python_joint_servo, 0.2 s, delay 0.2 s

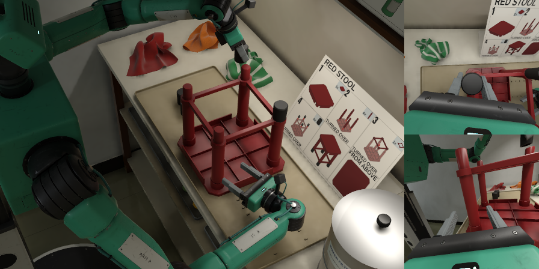R joints 27 25 -20 73 -59 99 -87, 557 -170 123, -32 95 0, 95 32 0, 71. L joints 79 26 -63 86 -119 91 39, 738 117 309, 41 -9 -91, -21 -98 0, 41. Torso joints 680. Base. Camera -1 -1039 1378, 32 61 -73, 89 -46 0
right.servo_j([0.474, 0.444, -0.341, 1.269, -1.022, 1.736, -1.527])
right.gripper.move(0.071)
left.servo_j([1.373, 0.456, -1.108, 1.498, -2.082, 1.596, 0.689])
left.gripper.move(0.041)
torso.move(0.680)
base.move(0.000, 0.000, 0.000)

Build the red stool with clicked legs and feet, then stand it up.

right.servo_j([0.473, 0.444, -0.340, 1.270, -1.022, 1.736, -1.527])
left.servo_j([1.374, 0.403, -1.125, 1.455, -2.099, 1.578, 0.691])
left.gripper.move(0.031)
